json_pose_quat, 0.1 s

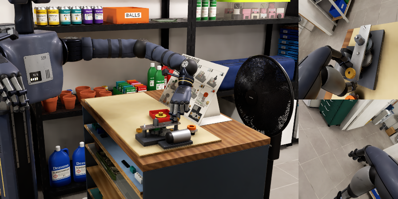R 454 -353 306, 0 0 -100, 100 0 0, 96, tips 15 -12 123, 21 106 124, 4 106 125, -13 107 122, -28 104 102. L 586 308 94, 0 2 -100, -20 98 2, 32, tips 15 -23 124, 23 -71 126, 6 -71 125, -10 -41 62, -22 -40 56. Base. Camera 1283 -883 590, -55 78 -29, 82 58 0
{"right": {"position": [0.454, -0.353, 0.306], "rotation": [0.000, -0.707, -0.707, 0.000], "gripper": 0.096, "thumb": [0.015, -0.012, 0.123], "index": [0.021, 0.106, 0.124], "middle": [0.004, 0.106, 0.125], "ring": [-0.013, 0.107, 0.122], "little": [-0.028, 0.104, 0.102]}, "left": {"position": [0.586, 0.308, 0.094], "rotation": [0.000, -0.103, 0.995, 0.008], "gripper": 0.032, "thumb": [0.015, -0.023, 0.124], "index": [0.023, -0.071, 0.126], "middle": [0.006, -0.071, 0.125], "ring": [-0.010, -0.041, 0.062], "little": [-0.022, -0.040, 0.056]}, "base": [0.000, 0.000, 0.000]}

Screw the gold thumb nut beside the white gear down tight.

{"left": {"position": [0.586, 0.307, 0.094], "rotation": [0.005, -0.309, 0.951, 0.004], "gripper": 0.033, "index": [0.024, -0.070, 0.126], "middle": [0.007, -0.071, 0.125], "ring": [-0.010, -0.041, 0.063], "little": [-0.021, -0.040, 0.057]}}
